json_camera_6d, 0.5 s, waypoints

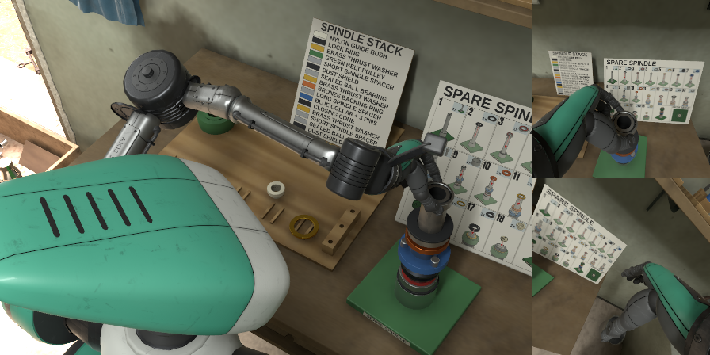R 461 86 761, 6 66 75, 59 -63 50, 96, tips 15 -12 123, 21 106 124, 4 106 125, -13 107 122, -28 104 102. L 259 21 968, 62 59 52, -17 75 -64, 29, tips 16 -15 124, 15 -74 125, 7 -45 63, -10 -43 56, -22 -42 51. Base. Camera 1050, -5 -67 -74
{"right": {"position": [0.461, 0.086, 0.761], "rotation": [-0.807, -0.410, 0.424, 0.587, -0.634, 0.504], "gripper": 0.096, "thumb": [0.015, -0.012, 0.123], "index": [0.021, 0.106, 0.124], "middle": [0.004, 0.106, 0.125], "ring": [-0.013, 0.107, 0.122], "little": [-0.028, 0.104, 0.102]}, "left": {"position": [0.259, 0.021, 0.968], "rotation": [0.770, -0.309, -0.558, -0.167, 0.747, -0.644], "gripper": 0.029, "thumb": [0.016, -0.015, 0.124], "index": [0.015, -0.074, 0.125], "middle": [0.007, -0.045, 0.063], "ring": [-0.010, -0.043, 0.056], "little": [-0.022, -0.042, 0.051]}, "base": [0.000, 0.000, 0.000]}

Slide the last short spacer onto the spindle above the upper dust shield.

{"right": {"position": [0.461, 0.086, 0.761], "rotation": [-0.807, -0.410, 0.424, 0.587, -0.634, 0.504], "gripper": 0.096, "thumb": [0.015, -0.012, 0.123], "index": [0.021, 0.106, 0.124], "middle": [0.004, 0.106, 0.125], "ring": [-0.013, 0.107, 0.122], "little": [-0.028, 0.104, 0.102]}, "left": {"position": [0.261, 0.056, 1.006], "rotation": [0.770, -0.309, -0.558, -0.167, 0.747, -0.644], "gripper": 0.014, "thumb": [0.017, -0.030, 0.122], "index": [0.016, -0.060, 0.123], "middle": [0.007, -0.045, 0.063], "ring": [-0.011, -0.042, 0.057], "little": [-0.022, -0.042, 0.050]}, "base": [0.000, 0.000, 0.000]}
